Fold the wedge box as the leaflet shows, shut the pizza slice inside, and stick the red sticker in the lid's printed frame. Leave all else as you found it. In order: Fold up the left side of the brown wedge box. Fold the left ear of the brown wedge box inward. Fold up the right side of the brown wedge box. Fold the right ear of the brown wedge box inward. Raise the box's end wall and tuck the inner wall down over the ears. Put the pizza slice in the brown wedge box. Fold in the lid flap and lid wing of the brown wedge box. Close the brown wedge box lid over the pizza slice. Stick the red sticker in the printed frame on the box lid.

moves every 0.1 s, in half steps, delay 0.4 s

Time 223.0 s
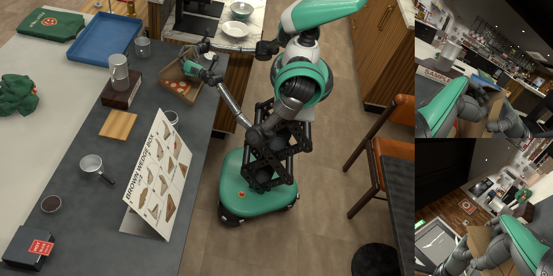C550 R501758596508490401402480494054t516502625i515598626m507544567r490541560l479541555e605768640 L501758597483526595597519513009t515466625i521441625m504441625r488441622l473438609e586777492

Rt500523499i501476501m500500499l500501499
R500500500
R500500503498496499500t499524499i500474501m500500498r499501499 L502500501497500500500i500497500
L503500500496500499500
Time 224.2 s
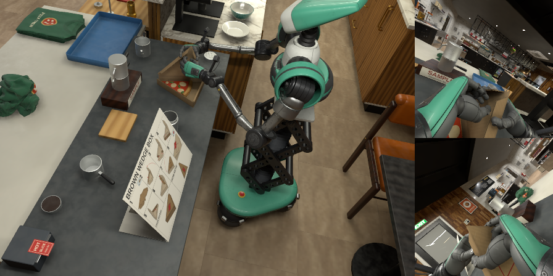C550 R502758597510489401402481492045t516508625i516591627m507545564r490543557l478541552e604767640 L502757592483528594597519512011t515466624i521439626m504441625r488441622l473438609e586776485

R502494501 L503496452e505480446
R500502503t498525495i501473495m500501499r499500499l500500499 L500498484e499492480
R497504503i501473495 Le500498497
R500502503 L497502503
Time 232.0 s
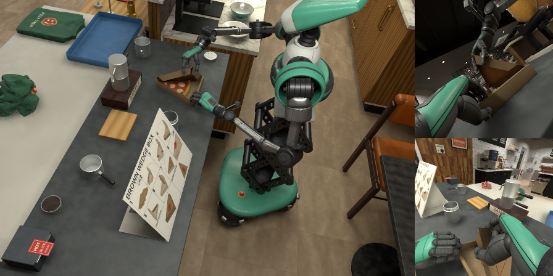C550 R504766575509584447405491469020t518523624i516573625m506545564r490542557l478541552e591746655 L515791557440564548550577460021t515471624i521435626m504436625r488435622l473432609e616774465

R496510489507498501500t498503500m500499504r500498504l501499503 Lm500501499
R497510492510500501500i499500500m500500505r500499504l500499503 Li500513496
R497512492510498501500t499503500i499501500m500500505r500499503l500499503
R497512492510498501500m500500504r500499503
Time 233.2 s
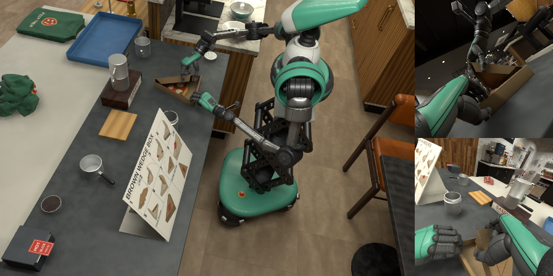C550 R504771570507593464407494465024t516520625i516576625m507543570r490541562l479540557e586746651 L515791557440564548550577460021t515471624i522434625m504435625r488435622l473432609e616774465

R498514493511500499500t498507499i500499500m500500497r500501498l500501498
R498514493510500498500t498506499m500500499r500501500
R498514493508500499500t498509499i500496500l500500501
R497514495510498501500t498511498i500493499m500500499r500501500l501500500 Li499515495
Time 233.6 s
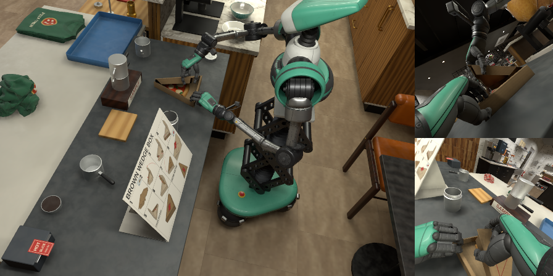C550 R504773568506595470407495464023t517521624i516574625m507544567r490541559l479540554e584746649 L515791557440564548550577460021t515471624i522435625m504436625r488435622l473432609e616774465

R497514495511498499500r500501499l500500499
R497514495511500499500t497509499i499495499
R498516496510500498500i499497500
R497514497508498499500t497508499l500500501
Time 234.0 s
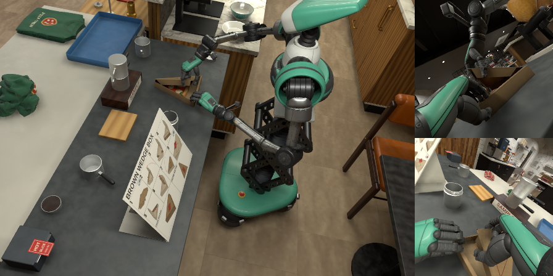C550 R505776567505597477407496464024t517520625i516575626m507544566r490542559l479541554e583746648 L515791557440564548550577460021t515471624i521435626m504435625r488435622l473432609e616774465

Ri500498500m499500500r500499501
R496504502t498507499i500499499m499500501r500499502l501500502
Rt498506499i500500499m499500502r500499502
Rt497505499m500500503r500499503l501499502 Lm501501499
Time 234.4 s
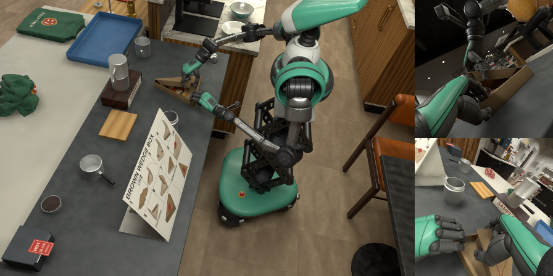C550 R505778566504599484407498464024t517520625i516575626m507544566r490542558l478541552e581746646 L515791557440564548550577460021t515471624i521435626m504435625r488435622l473432609e616774465

Rt497508499i500496500m500500503
Rt497512498i500491499m500500501r499500500
R494504500501500498500t498512498i500490499m500501499r500501498l500501499 L501512498
R497520495513500501500t499504499i500497499m500500499r500500499l500500499 L504500495m500501500
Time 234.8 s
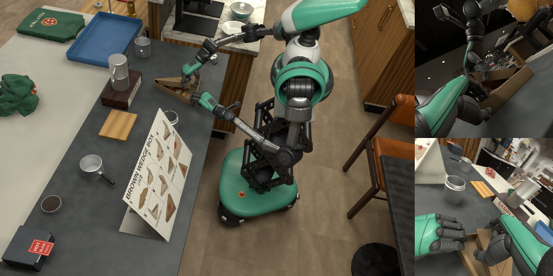C550 R505778566504599485407498464025t517520625i516576625m506544567r490541560l479540554e581746646 L515791557440564548550577460021t515471624i521435625m504436625r488435622l473432609e616774465

R498536487527500503500t500499500i500503500 L509488489
R498532490524500503500t500498500i500504500m500500501r500499501 L511472470m499501500
Rt500498500i500503500r500500501l500500501 L511460448i500505498m499500500e499462438
R501502498t500499500i500502500 L508454427i500491503m499499500e502448422
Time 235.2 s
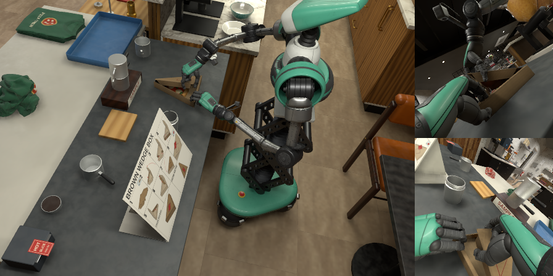C550 R505779566503599487407498464023t517520625i516574625m506544567r490541560l479540554e581746645 L515791557440564548550577460021t515471624i521436625m505435625r488435622l473432609e616774464

Rt499496500i499504500m500500501 L503452418498500499500i501487504
Rt497489499i498511500m500499503r500500502l500500502 L481448425494496489500
Rt497482499i498518499m500499505l501499503 L458440439487492481500i500494502
R499502502501500498500t498480499i498522498m499499505r500500502 L440436453480490474500
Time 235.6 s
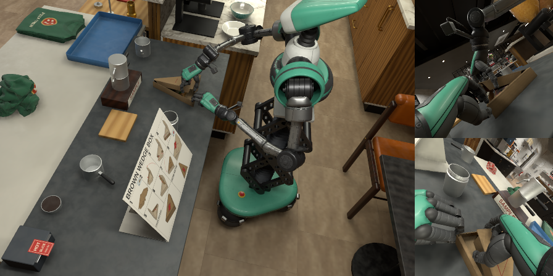C550 R505783565501600498407500464032t518515625i517580625m507544567r490541561l478540555e579746642 L517784548440565548551576460014t515471624i521447622m504436625r488435622l473432609e616767453

Rt499484499i499518497m499500505r500500502l501499502 L438440459480488472500
R500502500t500490499i500507499m499501505r500500502l500500502 L436440457478486470500
Ri500499501m500502504r500500502 L438440459480486472500
Rm500502503 L438438459480488472500
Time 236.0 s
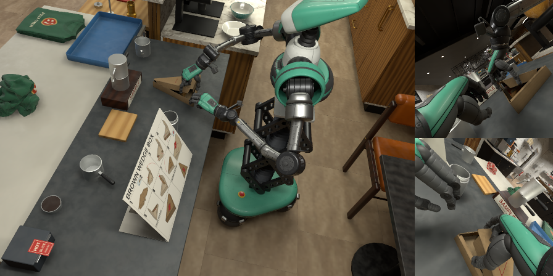C550 R505783565501600498407500464057t515499624i515599625m507542572r490541563l479539558e579746642 L511773534447574540560567457020t515471624i521435626m504435625r488435622l473432609e601747435

L441440461483490471500
R498510499503500500500e497496500 L462458477489494479500
R498520499507498501500i500501500 L485480492495498490500
R501528498509500502500m500501500
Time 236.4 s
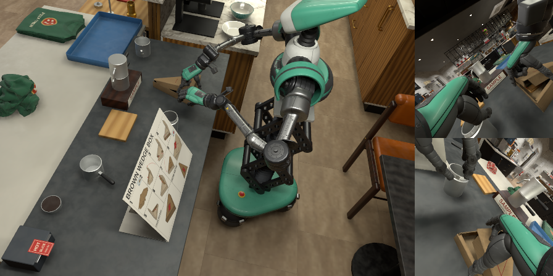C550 R505783565501600498407500464070t515489623i515605624m506544576r490541565l479539560e579746642 L499762525460588524576547455021t515471624i521435626m504435625r488435622l473432609e585730431

R501528498509500502500m500500499
R501528498508500499500
R500528500508500499500m500500499
R501528498509500502500m500500499
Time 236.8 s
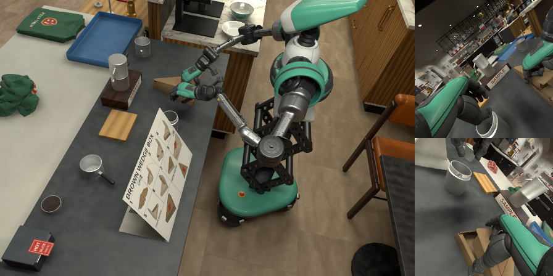C550 R505786565500600502407501463070t515489623i515604624m506544577r490541565l479539560e578746641 L495757522468593518581537454021t515471624i521435626m504435625r488435622l473432609e580729433

R500528500509500502500m500499498
R501528498509500502500 L500500500
R501526498509500502500m501499498
R501518498
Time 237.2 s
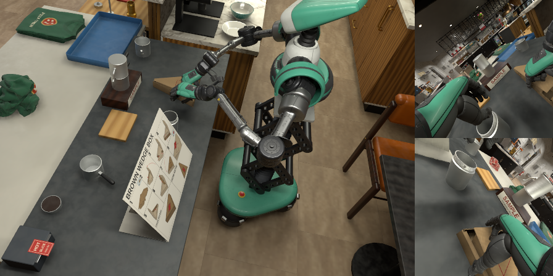C550 R505792565499600508407502464071t515489623i515604624m506545576r490541565l479539560e578747640 L495757522468593518581537454021t515471624i521435626m504435625r488435622l473432609e580729433

R500508500503500500500
hold
hold
R502474501 L496458502502494504500t500502500i500498500m500498500r500498500l500499500
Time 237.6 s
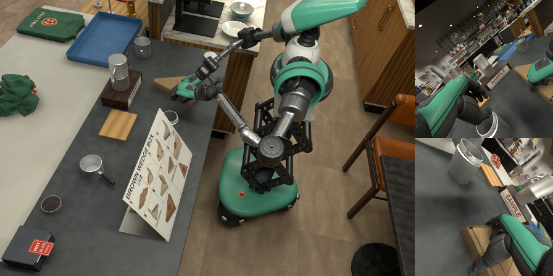C550 R505796565497599513407502464070t515489623i515604624m507544574r490541566l479539560e578749638 L495757522468593518581537454021t515471624i521435626m504435625r488435622l473432609e580729433

R500446503m499499500 L492416503503490508500t500508500i500493500m500493500r500493500l500493500
R499422507499500502500 L489388504504488511500t500510500i500490500m500490500r500490500l500490500
R501422517497502503500m500500501e494470522 L490390499504488511500
R502422537495504509500 L485394487504486514500t500505500
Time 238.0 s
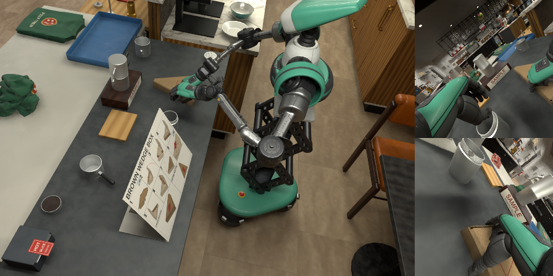C550 R505796565498599513407503464070t515489623i515604624m507544574r490541566l479539560e577749638 L494755522467593518581538456021t515471624i521435626m504435625r488434622l473432609e580729433

R505426558492506512500 L478402470504484514500
R506434578488508516500 L471422445505484512500t500501500
R507440589487508518500 L464440426505484512500
R509444596487508521500 L462460410504484514500
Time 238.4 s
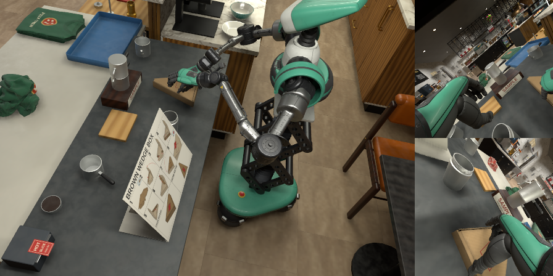C550 R505780568495599512406499465070t515489623i515604624m506543574r490541566l479539560e577743642 L492733521458589517581546464040t515481624i521425626m504425625r488425622l473423609e576727434

R509444596487508521500 L461470405504486514500
R509446596486510522500e582464570 L460476401505486512500
R509446596484510521500 L458476402505486512500
R509446596486510519500 L458476402505486512500
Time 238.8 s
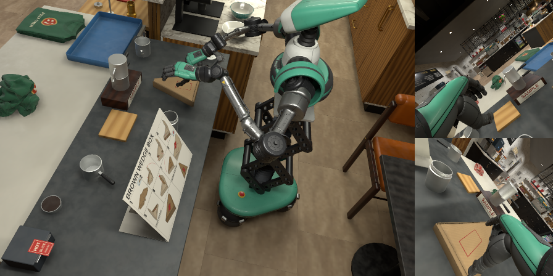C550 R506768585483599504406485470070t515489623i515604624m507543574r490541566l479539560e588740657 L485720507448584515580554474041t515481624i521425626m504425625r488424622l473422609e580720431

R507448592488508519500 L460478409504486511500
R505466558491506513500 L475486441502490507500
R501488523 L490494475
R499500502500500500500
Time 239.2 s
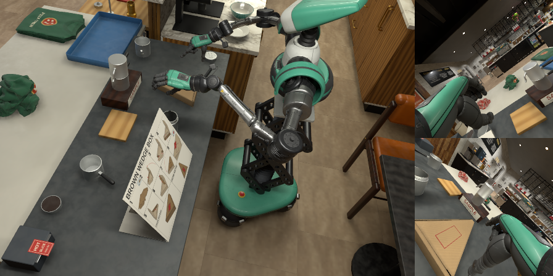C550 R507757604469595495407469479070t515489623i515604624m507543574r490541566l479539560e605732670 L476715488440579512577561484041t515482624i521425626m504425625r488424622l473422609e590710426

hold
hold
hold
hold
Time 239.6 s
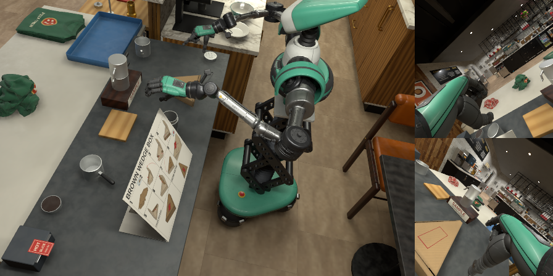C550 R507752611463593492409463483070t515489623i515604624m507543574r490541566l479539560e612728673 L473713479437577510576564488041t515482624i521425626m504425625r488424622l473422609e592706425

L503500503
hold
hold
hold
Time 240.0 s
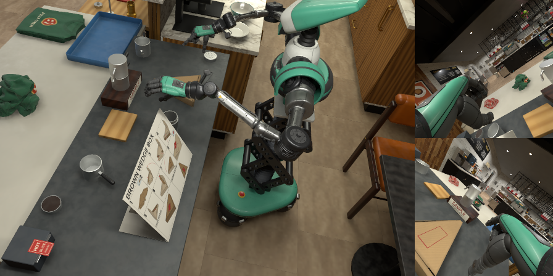C550 R507752611464593493409463483070t515489623i515604624m507543574r490541566l479539560e612728673 L473713480437577510576564488041t515482624i521425626m504425625r488424622l473422609e592707425

hold
B500503499
B499507498
B499513497
B498518495
L500500494 B498524494
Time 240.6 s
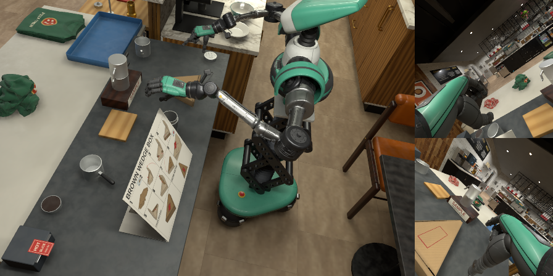C550 R507752611464593493409463483070t515489623i515604624m507543574r490541566l479539560e612728673 L473713480437577510576564488041t515482624i521425626m504425625r488424622l473422609e592706425

B498529492
B498534491
B497538489
B496542489
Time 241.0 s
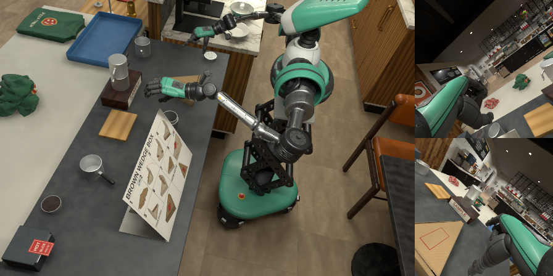C550 R507752607463593493409463484070t515489623i515604624m507543574r490541566l479539560e613728666 L472713476437577511576564487041t515482624i521425626m504425625r488424622l473422609e590707418

B496547488
B496551487
B496554485
B496556485
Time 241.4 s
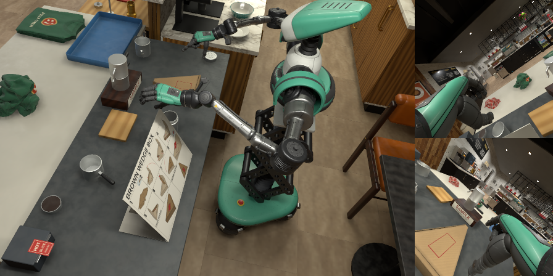C550 R507753596463593494408463486070t515489623i515604624m507543574r490541566l479539560e615728652 L469713466438577512576564485041t515482624i521425626m504425625r488424622l473422609e585707405

B496558484
B496560484
B496561483
B495562483
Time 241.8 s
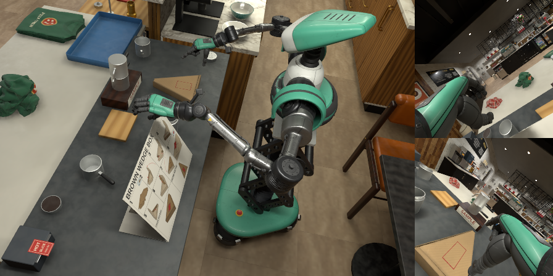C550 R507752580463593496408463490070t515489623i515604624m507543574r490541566l479539560e617728631 L464713452438577515575564482041t515482624i521425626m504425625r488424622l473422609e577707385

B495562483
B495562484
B496561484
B496560484
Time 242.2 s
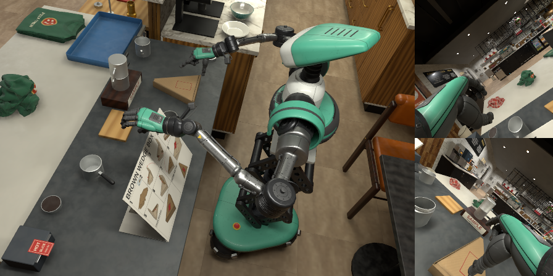C550 R506752561463593497407463494070t515489623i515604624m507543574r490541566l479539560e618728607 L457713435439577518574564479041t515482624i521425626m504425625r488424622l473422609e567707364

B496558484
B495556485
B496553486
B496550487
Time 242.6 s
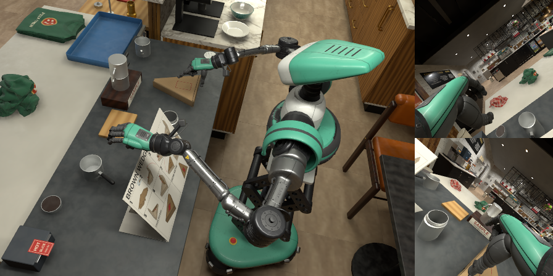C550 R505752542463593499407463498070t515489623i515604624m507543574r490541566l479539560e618728583 L450713418440577521573564475041t515482624i521425626m504425625r488424622l473422609e556707342

B497546488
B496542488
B497538490
B497533491
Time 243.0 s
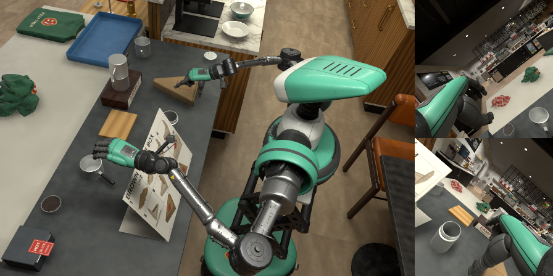C550 R502752525463593501407463502070t515489623i515604624m507543574r490541566l479539560e618728562 L442713403441577523572564472041t515482624i521425626m504425625r488424622l473422609e546707324

B498528493
B498523493
B499518495
B499512497
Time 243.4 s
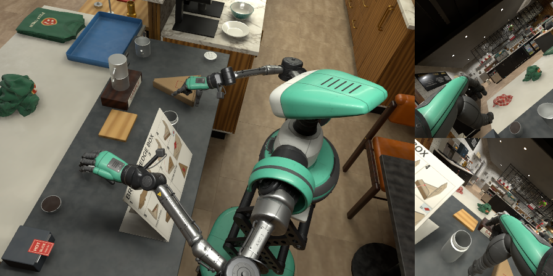C550 R500752512463593502407463505070t515489623i515604624m507543574r490541566l479539560e617728547 L436714393441577525571564470041t515482624i521425626m504425625r488424622l473422609e538707310

B499506499
hold
hold
hold
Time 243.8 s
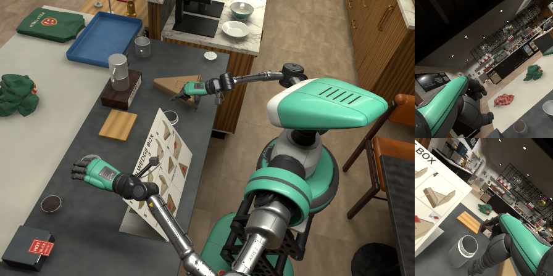C550 R499752505463593502407463506070t515489623i515604624m507543574r490541566l479539560e616728539 L433714387442577526571564469041t515482624i521425626m504425625r488424622l473422609e534707304

hold
hold
hold
hold
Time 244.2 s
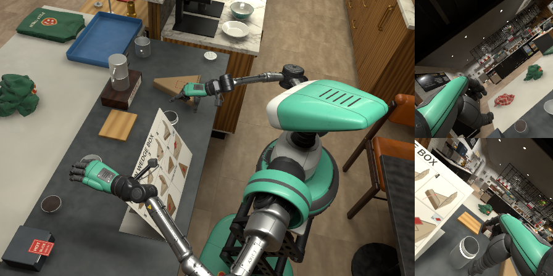C550 R499752505463593502407463506070t515489623i515604624m507543574r490541566l479539560e616728539 L433713387442577526570564469041t515482624i521425626m504425625r488424622l473422609e534707304

hold
Li500499500
Lt500504501i500494501m501505498r500502499
Lt500514501i498484501m501518487r500516492l501507500
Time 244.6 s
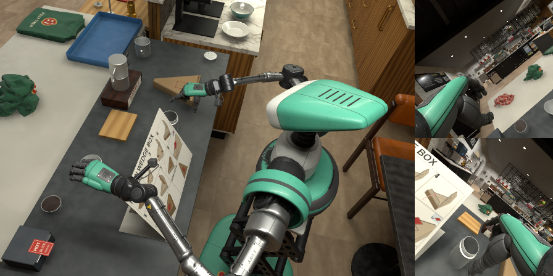C550 R499752505463593502407463506070t515489623i515604624m507543574r490541566l479539560e616728539 L433714387442577526571564469041t515482624i521425626m504425625r488424622l473422609e534707303

Lt500523500i496476499m502529468r501533473l504525490
Lt500524498i495476497m502526459r502533454l506538470
Lt500519498m502513464r502519457l504530456
Lr501504472l502514464
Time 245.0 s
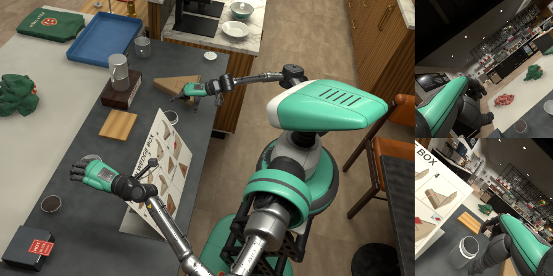C550 R499752505463593502407463506070t515489623i515604624m507543574r490541566l479539560e616728539 L433713387442577526571564469044t515484625i521422626m504428624r488426621l473422609e534707304

Lr500499489l500500481
Lm500500497r500499496l500499493
Lr500500498
L499500502
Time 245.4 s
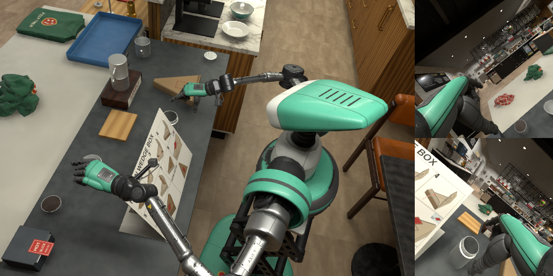C550 R499752505463593502407463506070t515489623i515604624m507543574r490541566l479539560e616728539 L433713387442577526571564469069t515510624i516395624m506457579r490461574l478462573e534707304

L493498505503502503500r500500499l501500499
L488498508505506507500l501500499
L481500507508508509500
Re500500500 L476502506509508511500e492528506
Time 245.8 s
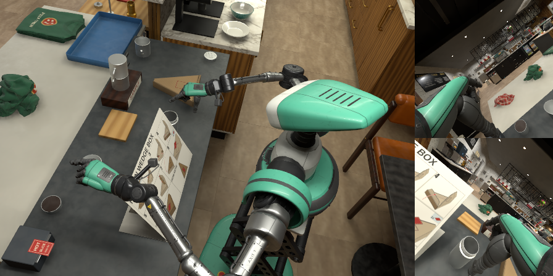C550 R499752505463593502407463506070t515489623i515604624m507543574r490541566l479539560e616728539 L433713387442577526571564469072t515512623i516394624m506456574r490460567l478461561e534707304

L470504500512508513500e491540508
L467510489514508515500e498550506
L463514475514506518500e500548506
L465520458514504518500e511554502
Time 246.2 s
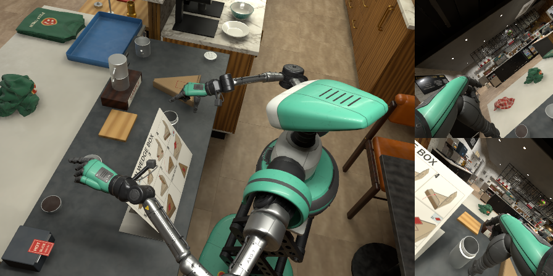C550 R499752505463593502407463506070t515489623i515604624m507543574r490541566l479539560e616728539 L430713388439573531566568469072t515512623i516395624m506456574r490460566l479461560e532710305

L466532441512500516500e517560502
L471536424511496518500e525556498
L474544411507492517500
L484548403504490514500
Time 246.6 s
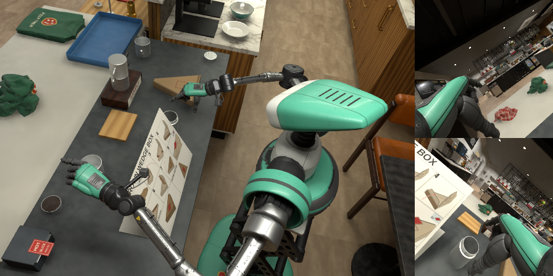C550 R499752505463593502407463506070t515489623i515604624m507543574r490541566l479539560e616728539 L423715386434564540557577472072t515512623i516395624m506456574r490460566l479461560e533719305

L491546401502490513500
L497542407501490511500
L500536418498490509500
L504528435498492506500
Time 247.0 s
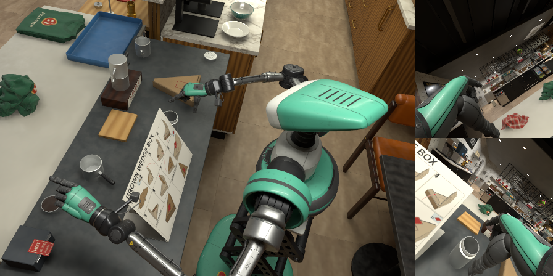C550 R499753505463593502407463506070t515489623i515604624m507543574r490541566l479539560e616728539 L417722370426553542549585479072t515512623i516395624m506456574r490460566l479461560e539729305

L504520456497494503500
L503508479
L501502493
hold
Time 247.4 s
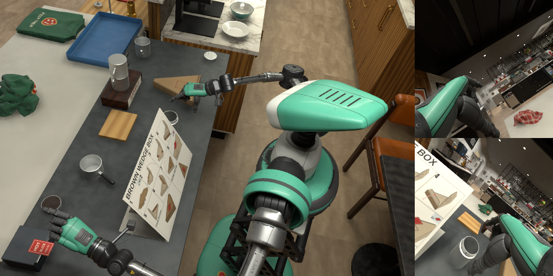C550 R499752505463593502407463506070t515489623i515604624m507543574r490541566l479539560e616728539 L417730352420548536544588482072t515512623i516395624m506456574r490460566l479461560e545734303

hold
hold
hold
L500500500
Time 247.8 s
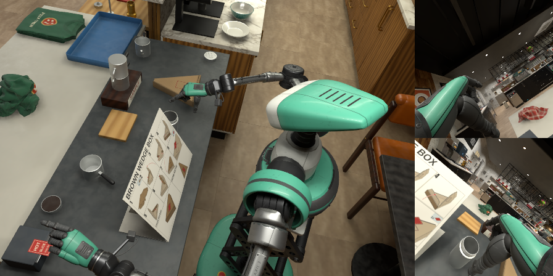C550 R499752505463593502407463506070t515489623i515604624m507543574r490541566l479539560e616728539 L417732347419547534544588482072t515512623i516395624m506456574r490460566l479461560e547734303

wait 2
L492530501t500490501i499505501
L485560502t500484502i499510502
L482580503t500485501i500513501
L480576504t500488500i500514500
L482578505t500489500i500511500
L483576504t500487500i500512500
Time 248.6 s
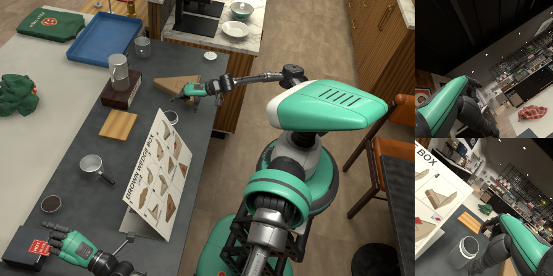C550 R499752505463593502407463506070t515489623i515604624m507543574r490541566l479539560e616728539 L416738347419547534544588482061t515504624i515400625m506456574r490460566l479461560e545737305

L483578504t500487500i500513500
L482576503t500490500i500512500
L483574504500502500500t500497500i500504500l500500499
L486566504t501487498i502513498m500500498r500500498l500500498
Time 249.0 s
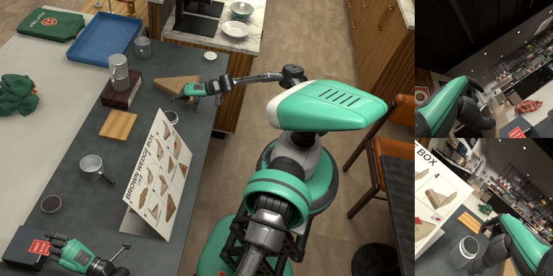C550 R499752505463593502407463506070t515489623i515604624m507543574r490541566l479539560e616728539 L412754349419547535543588482038t515489625i515415625m506456574r490460566l479461560e542744310

L489556504t500499500i500502500m500500501r500499500l500500499
L490548502t501493499i501509499m500500499r500500499
L493540502t499505501i499496501m500500501r500500501l500500501
L493536502
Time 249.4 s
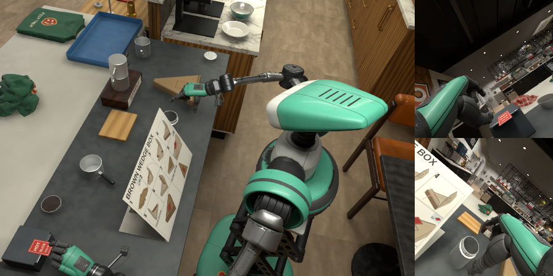C550 R499752505463593502407463506070t515489623i515604624m507543574r490541566l479539560e616728539 L409768350419547536543588481022t515479624i515427625m506456574r490460566l479461559e538749316

L493534502500498500500
L493532502t500502500
L496522502
hold
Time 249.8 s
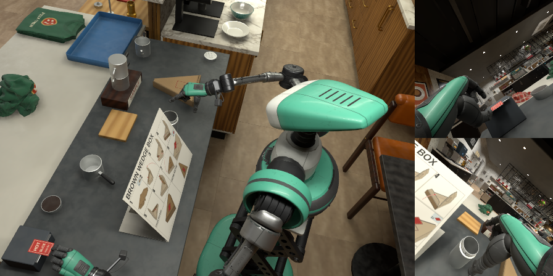C550 R499752505463593502407463506070t515489623i515604624m507543574r490541566l479539560e616728539 L407777350419547536543588481019t515477624i516430625m506456574r490460566l478461559e534752321

hold
hold
hold
hold
